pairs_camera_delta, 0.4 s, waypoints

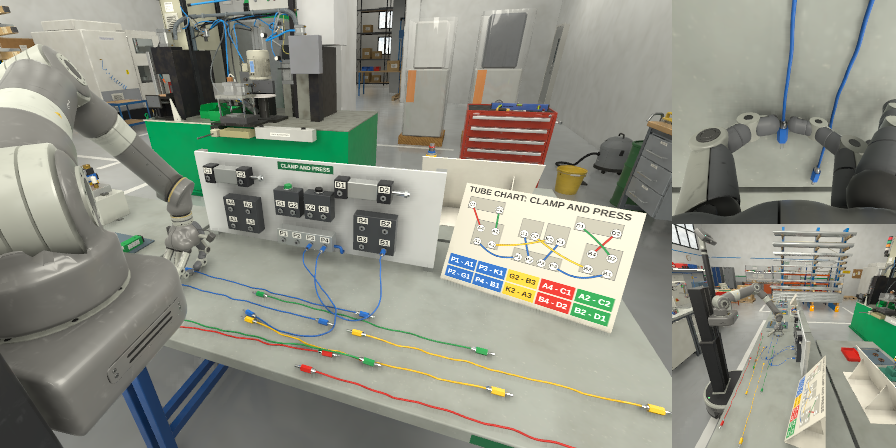R -457 154 1057, 0 91 42, -32 40 -86, 9, tips 0 -18 158, 30 124 157, 0 15 160, -30 125 157. Base. Camera 1392, -2 -89 -45

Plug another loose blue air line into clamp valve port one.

position x=+0 y=-7 z=-4 rotation rx=+0.1 ry=+0.7 rz=-0.2 grip=-9 thumb thumb_x=+0 thumb_y=+5 thumb_z=-2 index index_x=+0 index_y=-4 index_z=+3 middle middle_x=+0 middle_y=-9 middle_z=-4 ring ring_x=+0 ring_y=-1 ring_z=+2 | base forward=+0 left=+0 turn_left=+0.0
